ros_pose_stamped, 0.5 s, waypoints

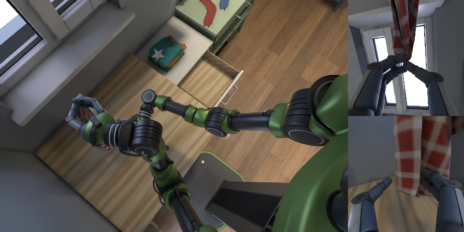R 585 125 934, 33 94 -9, 94 -33 0, 60, tips 0 -39 145, 12 38 147, -12 38 147. L 615 130 1336, 96 -10 -26, 16 97 20, 0, tips 0 2 140, 12 -9 145, -12 -2 143. Base. Camera 285 133 1918, 15 -24 -96, -79 -61 3
right_pose: {position: {x: 0.5848, y: 0.1247, z: 0.9342}, orientation: {x: -0.604, y: -0.427, z: -0.549, w: 0.390}}
right_gripper: {position: 0.0596}
right_thumb: {thumb_x: 0.0000, thumb_y: -0.0390, thumb_z: 0.1455}
right_index: {index_x: 0.0115, index_y: 0.0375, index_z: 0.1468}
right_middle: {middle_x: -0.0115, middle_y: 0.0379, middle_z: 0.1469}
left_pose: {position: {x: 0.6148, y: 0.1300, z: 1.3360}, orientation: {x: 0.124, y: 0.783, z: 0.031, w: 0.609}}
left_gripper: {position: 0.0000}
left_thumb: {thumb_x: 0.0000, thumb_y: 0.0024, thumb_z: 0.1405}
left_index: {index_x: 0.0115, index_y: -0.0093, index_z: 0.1451}
left_middle: {middle_x: -0.0115, middle_y: -0.0024, middle_z: 0.1427}
base: {forward: 0.0000, left: 0.0000, turn_left: 0.000}

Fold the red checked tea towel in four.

right_pose: {position: {x: 0.5830, y: 0.1393, z: 0.9341}, orientation: {x: -0.608, y: -0.427, z: -0.549, w: 0.383}}
right_gripper: {position: 0.0601}
right_thumb: {thumb_x: 0.0000, thumb_y: -0.0392, thumb_z: 0.1455}
right_index: {index_x: 0.0115, index_y: 0.0374, index_z: 0.1469}
right_middle: {middle_x: -0.0115, middle_y: 0.0383, middle_z: 0.1470}
left_pose: {position: {x: 0.6141, y: 0.1299, z: 1.3353}, orientation: {x: 0.126, y: 0.782, z: 0.034, w: 0.609}}
left_thumb: {thumb_x: 0.0000, thumb_y: -0.0115, thumb_z: 0.1323}
left_index: {index_x: 0.0115, index_y: 0.0083, index_z: 0.1370}
left_middle: {middle_x: -0.0115, middle_y: 0.0069, middle_z: 0.1376}
base: {forward: 0.0005, left: 0.0000, turn_left: 0.000}
